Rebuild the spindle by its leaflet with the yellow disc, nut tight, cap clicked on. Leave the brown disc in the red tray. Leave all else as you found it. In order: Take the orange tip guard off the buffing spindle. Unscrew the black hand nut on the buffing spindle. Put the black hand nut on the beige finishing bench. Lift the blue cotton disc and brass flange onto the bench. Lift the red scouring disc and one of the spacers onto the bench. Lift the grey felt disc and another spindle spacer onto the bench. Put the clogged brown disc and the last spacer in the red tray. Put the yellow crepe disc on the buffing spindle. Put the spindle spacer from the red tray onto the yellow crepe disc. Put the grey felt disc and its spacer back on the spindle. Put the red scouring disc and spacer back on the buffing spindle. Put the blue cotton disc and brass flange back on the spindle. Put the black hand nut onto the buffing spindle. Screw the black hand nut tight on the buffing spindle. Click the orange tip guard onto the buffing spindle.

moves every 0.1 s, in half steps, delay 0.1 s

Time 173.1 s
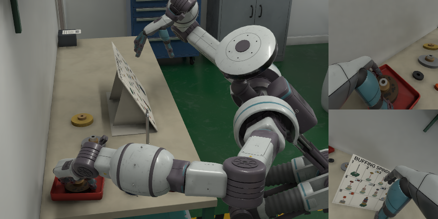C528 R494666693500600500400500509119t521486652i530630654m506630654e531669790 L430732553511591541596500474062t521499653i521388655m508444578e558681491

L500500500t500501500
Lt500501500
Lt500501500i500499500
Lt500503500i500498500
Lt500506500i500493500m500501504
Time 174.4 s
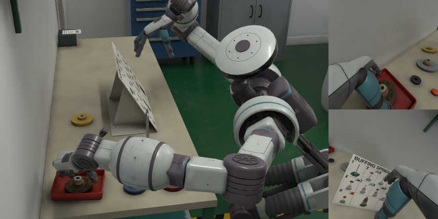C528 R494666693500600500400500509119t521486652i530630654m506630654e531669790 L430724557511591541596500474071t521504653i521379654m508446592e558679492

L488462599
L487480609500504500500
L487488609
L487494609500502500500
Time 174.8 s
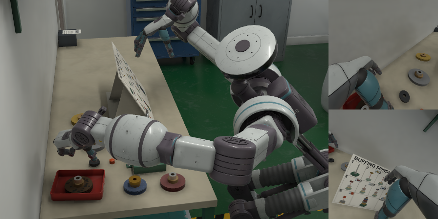C528 R494666694500600500400500509119t521486652i530630654m506630654e531669790 L427716576512591540596500472071t521504653i521379654m508446593e551668498

L487498609500502500500
L486500611
L484502610502502501500
L484500610502502501500
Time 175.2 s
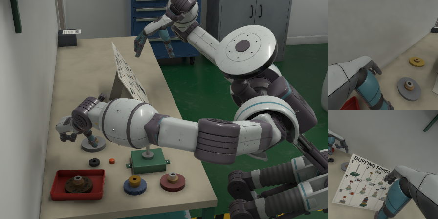C528 R494666693500600500400500509119t521486652i530630654m506630654e531669790 L424715599513591540595499470071t521504653i521379654m508446593e541659507

L484502610
L483502610
L481506609500502500500
L479508608
